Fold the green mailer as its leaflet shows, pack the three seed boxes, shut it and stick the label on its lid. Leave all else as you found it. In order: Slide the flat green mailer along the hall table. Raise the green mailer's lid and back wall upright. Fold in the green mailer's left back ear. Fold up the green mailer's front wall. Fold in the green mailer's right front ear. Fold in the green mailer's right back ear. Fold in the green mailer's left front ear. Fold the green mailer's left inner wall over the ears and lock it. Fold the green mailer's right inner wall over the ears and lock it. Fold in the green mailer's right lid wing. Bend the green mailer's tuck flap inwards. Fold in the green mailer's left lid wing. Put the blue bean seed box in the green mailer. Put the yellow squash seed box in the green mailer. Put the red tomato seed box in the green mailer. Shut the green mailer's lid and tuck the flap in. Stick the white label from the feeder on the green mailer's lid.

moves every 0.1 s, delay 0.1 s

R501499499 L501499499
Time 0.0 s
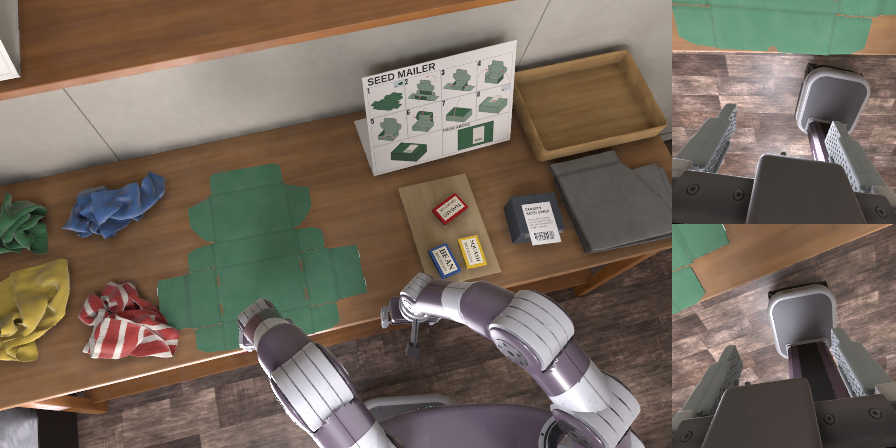C568 R543800315501600499600499506094e570684288 L468792302500600501600500506094e494679270

B500503501
B501510503
B502521506
B503532510
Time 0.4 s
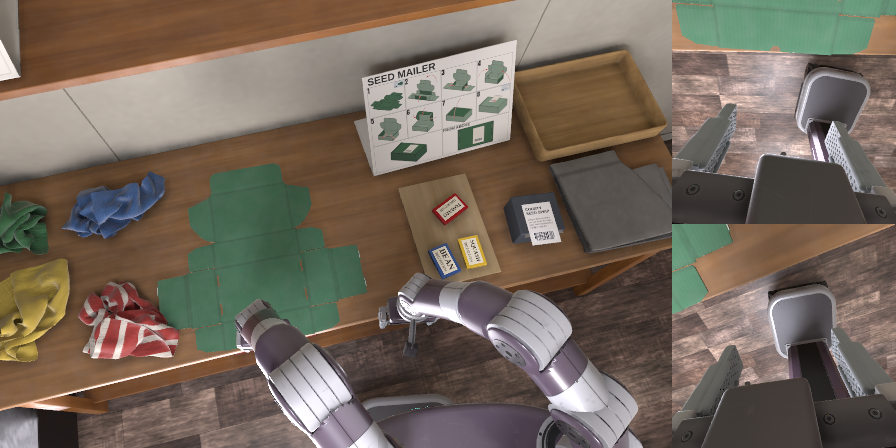C568 R541799315500600499600500506094e568684288 L466791302499600501600501507094e492679269

B503541513
B504549515
B504555517
B504560519
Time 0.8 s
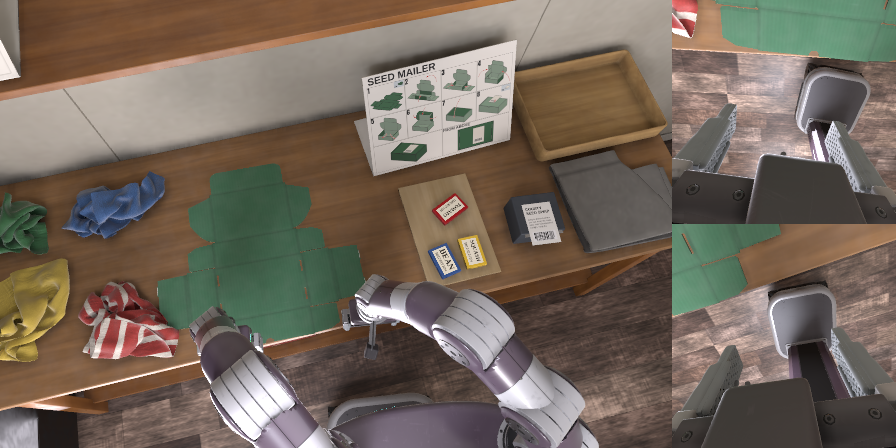C568 R518800314501600499599499510094e549684288 L444791298500600500599500510094e475679267

B504564520
B505565520
B505564520
B504561519
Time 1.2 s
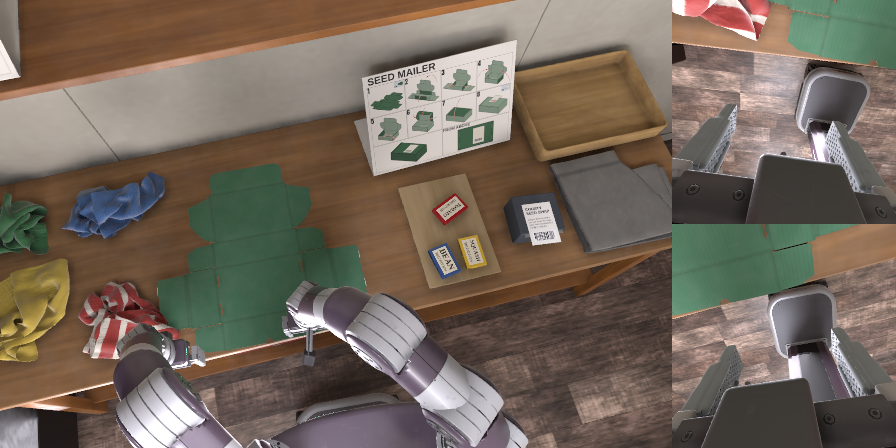C568 R486800311501600499599499516094e519684287 L413792291500600501599500516094e446679262

B504557518
B504550516
B503542513
B502533510
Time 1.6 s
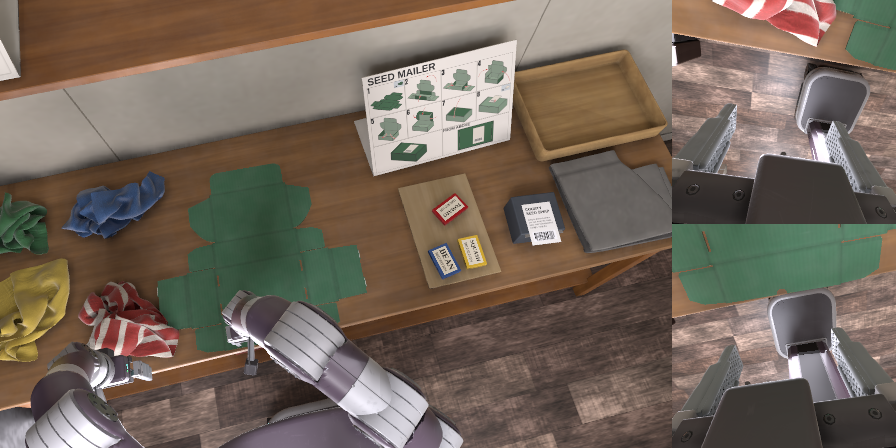C568 R459800307501600500598499521094e492684285 L387792284500600501598500521094e421678256

B502523507
B501513504
hold
hold
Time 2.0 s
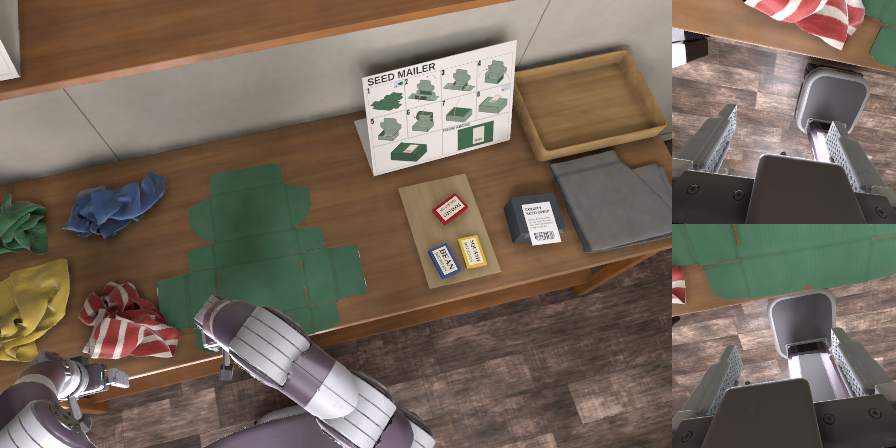C568 R449800305501600499597499523094e481683284 L377792281500600501597500523094e410678253

hold
hold
hold
hold
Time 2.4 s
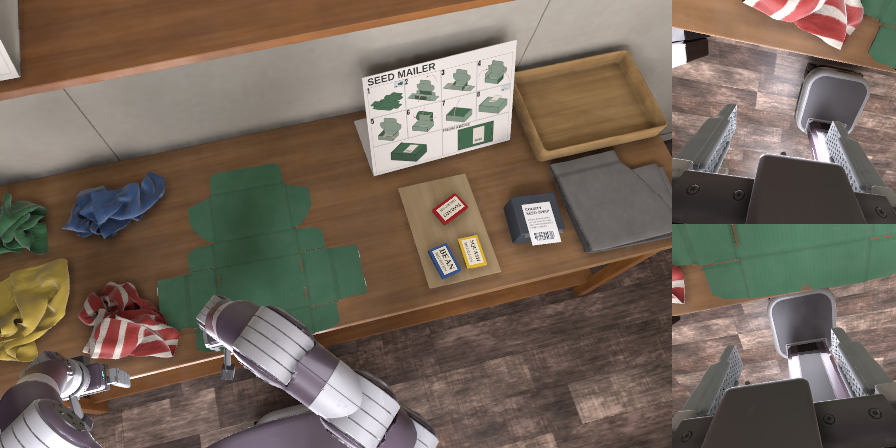C568 R450800306501600499597499523094e480684284 L378791281500600500597500523094e409679253

hold
hold
R498499526506492506486 L507504525506500505472
R495498552512484512472 L512509550512500510460
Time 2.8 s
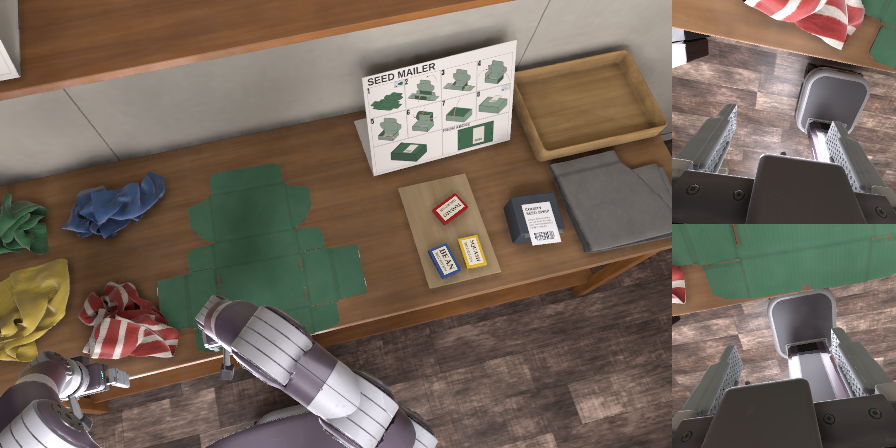C568 R449800306500600500597500524094e480684283 L378792281499600501597501523094e409679253

R497497566515482512500 L520510563515500511460
R501495568518482510487 L526508563517500509460
R506492567520483508500 L532505560519501506462
R511488566522484506487 L538502557521502504481e516508519
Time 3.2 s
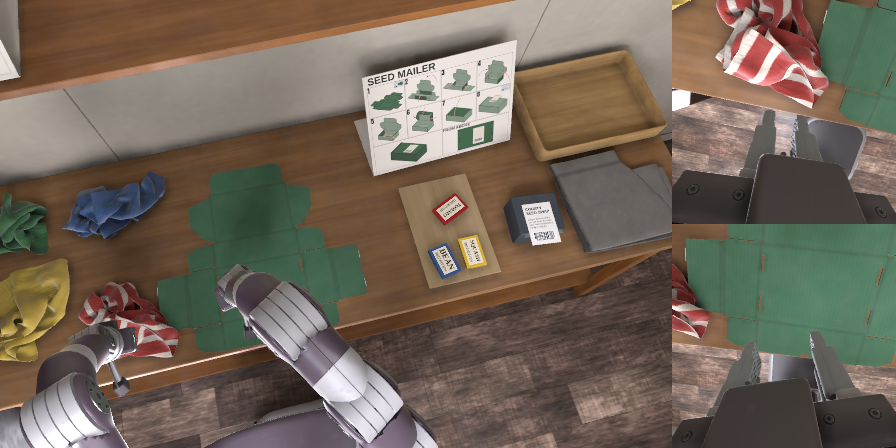C568 R448799334481596519587507549053e485686292 L386796307485596522597510524011e414682261

R516486565523484503500e510501511 L545500553521502501500e516504524
R521484565524485501487 L552498551521502500500e521506523
R527483564525487498500 L559496549522502499500
R532480563525488496488 L556494541521502499500
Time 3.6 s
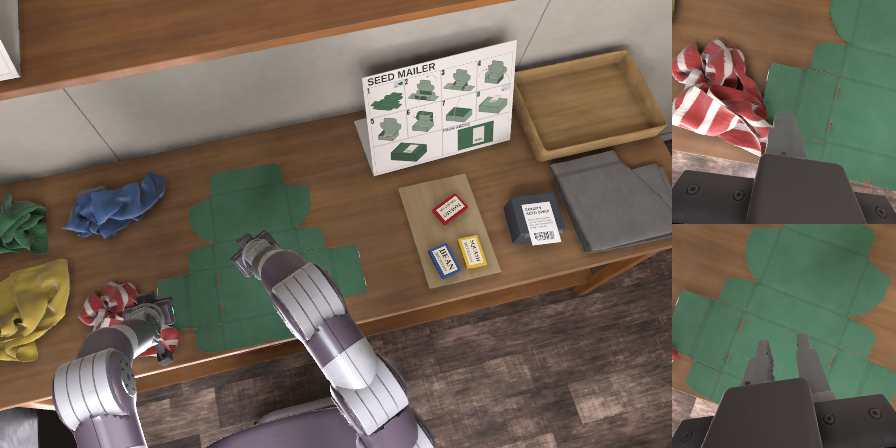C568 R454794360471586543573491567027e492688300 L404797329483586549597505524000e421685270

R536477559525490494500 L536493524514502499500
R535477553525489493491 L514497508
R524477542522486497500 L503499500502501499500
R512480529518481501495
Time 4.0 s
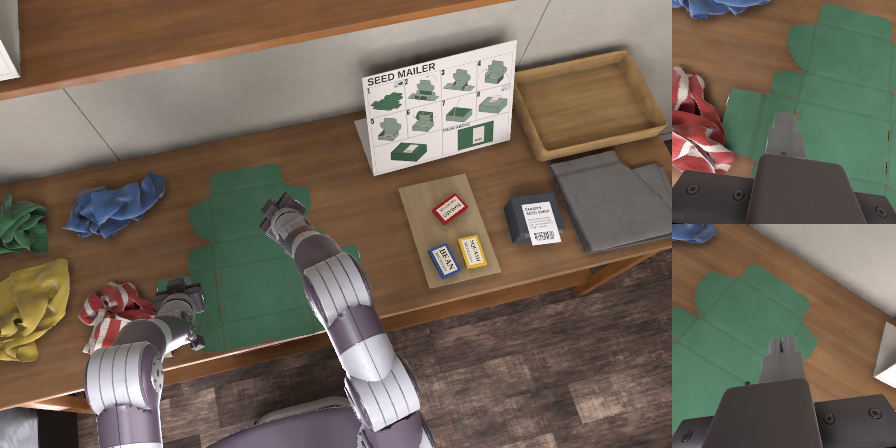C568 R467785384467569564559462571002e502691305 L416795338485577562597501523000e429688273

R504486511511477504500
R501493495505474505500
R503501481498473504500
R507508470493473502500
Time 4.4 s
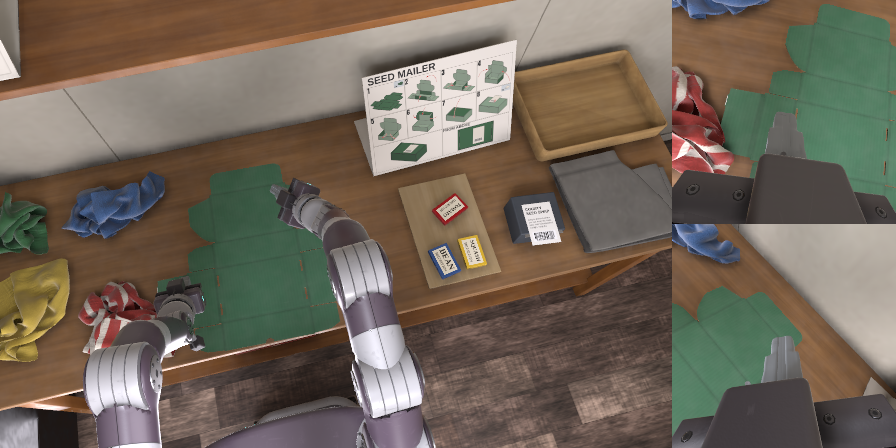C568 R468781387442559557535455582000e511692311 L416795338485577562597500523000e429688273

R514514462488475499500
R522518457485476497500
R530520454483478494500
R537521452481480492500
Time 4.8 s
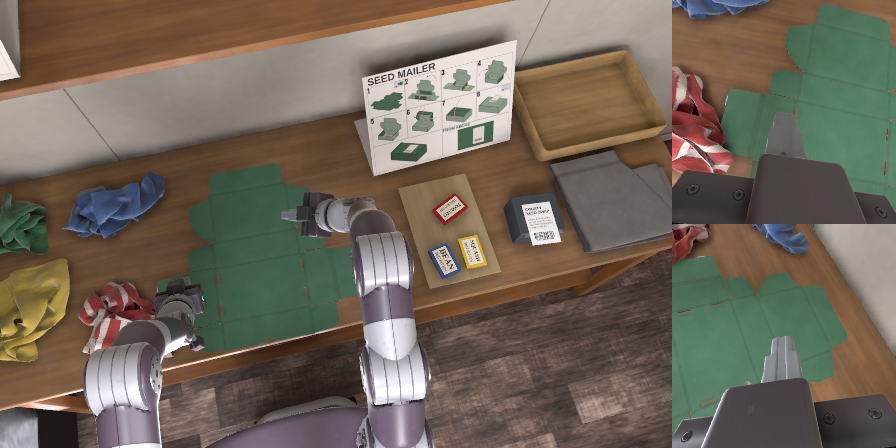C568 R475787371429567523503471596000e519693315 L416795338485577562597500523000e429688273

R543520453480483489500
R545518456481485487500
R530511471488490491500
R512504488e503500506 Le500500500
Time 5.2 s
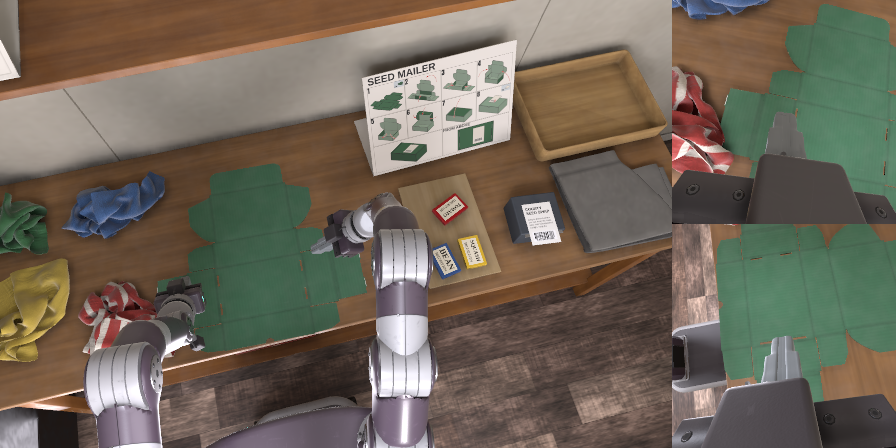C568 R492795353438578489479497598000e527694317 L416795338485577562597500523000e429688273

L499499499
hold
hold
hold
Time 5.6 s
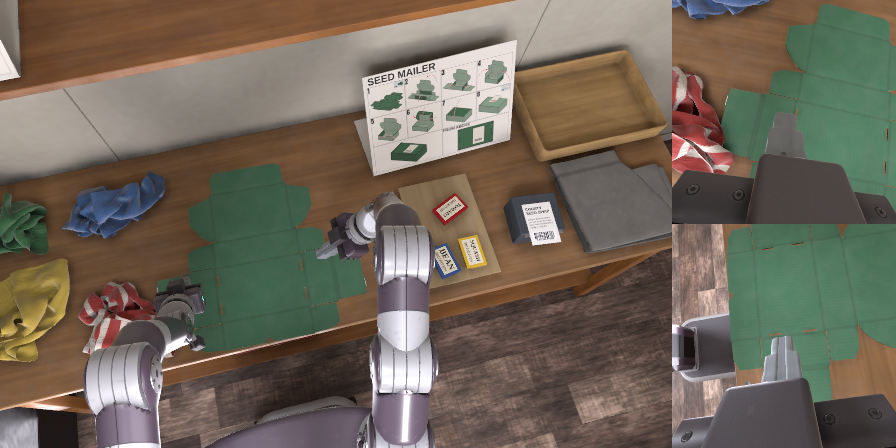C568 R494795352440578486477500597000e528694319 L416795338485577562597500523000e429688273

hold
R499498498
L500498499
hold
hold
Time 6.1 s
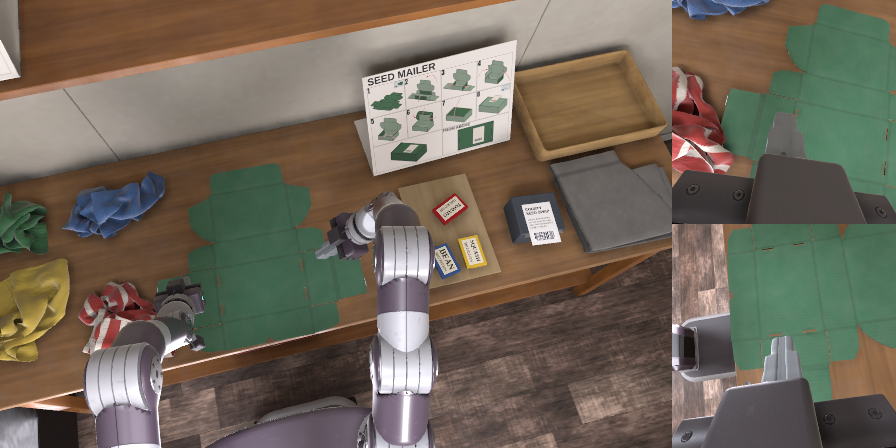C568 R493795352440579486477500597000e528694318 L416795338485577562597500523000e429688273

hold
R500500499e499502500 L500501499e501503500
R500505499e499507500 L500505499e501507500
R500511499e499513501 L500511498e500513501
R500518499e499518503 L500518498e500518503
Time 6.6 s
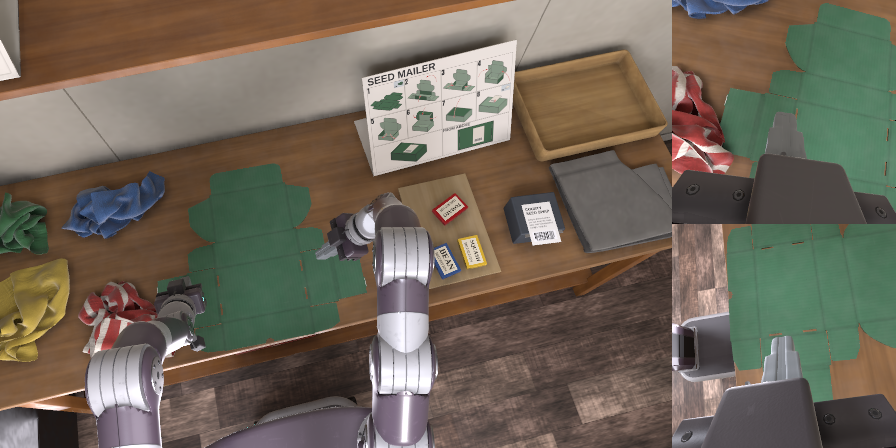C568 R493796352440579486477500597000e528695318 L416796338485577562597500523000e429689273

R500518499e499518503 L500519499e500519504
R500514499e499515501 L500515499e500516502
R500512499e499514500 L500512499e500514501
R500512498e499515500 L500512499e500514500
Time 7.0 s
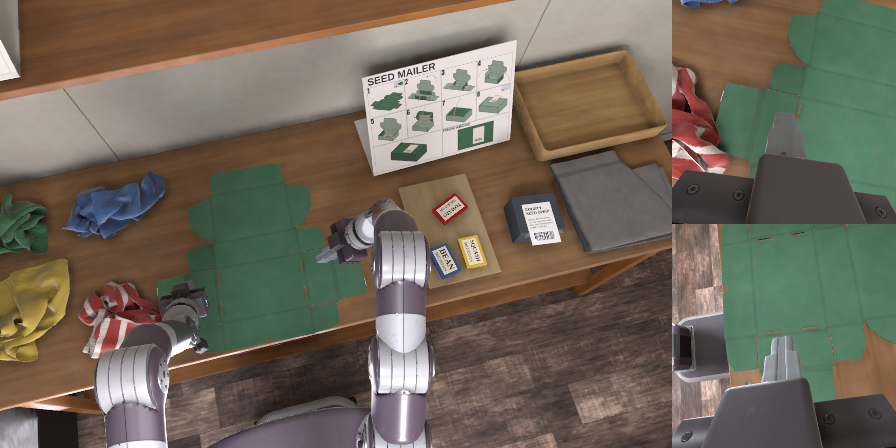C568 R493804352440579486477500597000e528702319 L416804338485577562597500523000e429696274

R500514498e499516501 L500514499e500516501
R500514499e499515501 L500514499e500515501
R500512499e499514501 L500512499e500514500
R500511499e499514500 L500512499e500513500
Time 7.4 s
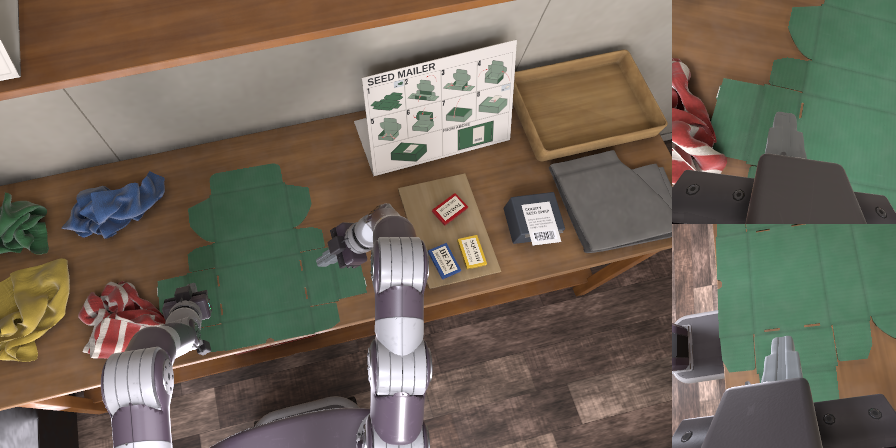C568 R493810352440579486477500597000e528708319 L416810338485577562597500523000e429702274

R500514499e499516501 L499514499e500515501
R500513499e499515501 L499513499e500515501
R500512499e499514501 L500512499e500514501
R500511499e499513500 L500511499e501512500
